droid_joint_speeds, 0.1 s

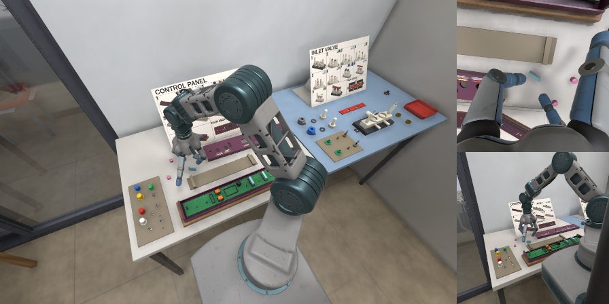R joints 50 -81 36 97 0 48 -21, 522 91 69, 0 0 -100, 60 80 0, 43, tips 0 -31 157, 124 0 138, 0 31 158, -124 0 138. Torso joints 595. Base. Head -23 52. Camera 9 134 759, 56 -24 -79, -39 -92 0

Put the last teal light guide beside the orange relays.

[0.01, -0.04, 0.06, 0.06, 0.00, -0.12, 0.03, 0.73, 0.000, 0.000, 0.000, 0.000, 0.000, 0.000, 0.000, 0.000, 0.000, 0.000, 0.000, 0.000, -0.001, 0.000, 0.000, 0.00, 0.00, 0.00]
